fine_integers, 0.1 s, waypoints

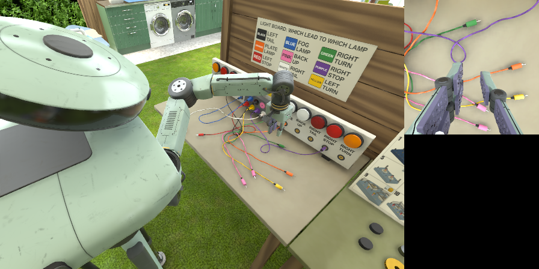R 760 -19 997, 22 0 -98, 1 -100 0, 24. Base. Camera 136 -345 1559, 43 60 -68, 81 -59 -1
76002,-1883,99680,31195,163,3492,2397,0,0,0

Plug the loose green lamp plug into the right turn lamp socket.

77984,-1625,98019,31024,-2248,3398,2397,-53,-92,0
